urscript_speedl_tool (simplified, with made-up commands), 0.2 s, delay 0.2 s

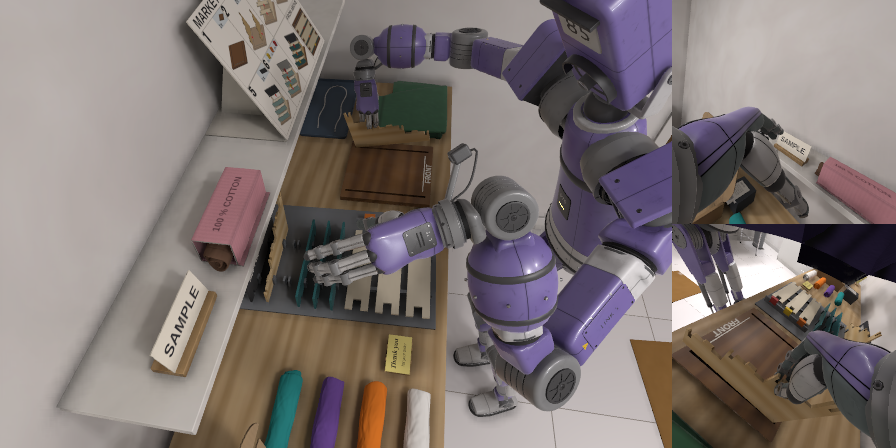R 67 884 1124, 5 99 14, -1 14 -99, 1, tips 15 38 124, 24 55 125, 5 53 125, -10 43 55. L -20 508 385, -75 55 37, 59 31 74, 96, tips 15 12 123, 21 -106 124, 4 -106 125, -13 -107 122. Base. Camera 1026, -4 77 63, 100 5 0

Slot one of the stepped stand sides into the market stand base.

right: speedl(in_tool([-0.001, -0.036, 0.013, -0.36, -0.12, 0.09]), a=5)
right: rq_move(255)
right: set_thumb([0.000, 0.000, 0.000])
right: set_index([0.000, 0.000, 0.000])
right: set_middle([0.000, 0.000, 0.000])
right: set_ring([0.000, 0.000, 0.000])
left: speedl(in_tool([0.000, 0.000, 0.000, 0.00, 0.00, 0.00]), a=5)
left: rq_move(0)
left: set_thumb([0.000, 0.000, 0.000])
left: set_index([0.000, 0.000, 0.000])
left: set_middle([0.000, 0.000, 0.000])
left: set_ring([0.000, 0.000, 0.000])
set_base([0.000, 0.000, 0.00])
